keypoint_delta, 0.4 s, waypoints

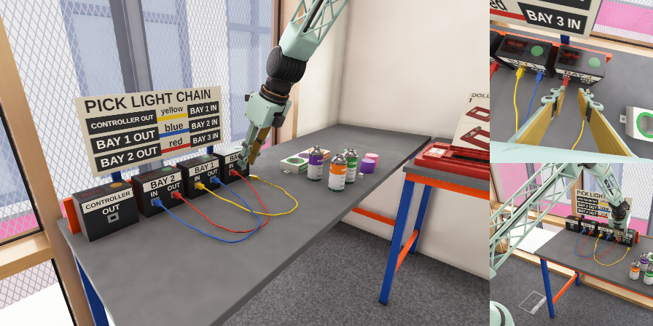R 4 307 853, -32 91 27, 65 1 76, 35. Camera 410, -1 35 94, 100 2 0

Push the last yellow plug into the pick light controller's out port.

R543524540500500501500499501
